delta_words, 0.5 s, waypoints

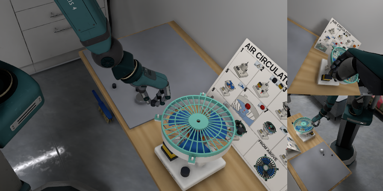R 23 697 600, 1 100 0, 100 -1 9, 6, tips 16 35 124, 21 55 125, 4 58 125. Base. Camera 926, -1 75 66, 100 1 0

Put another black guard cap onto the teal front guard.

R right 74 up 12 near 125 cw 15 close 6t500509498i500496498m500495498 B500500500
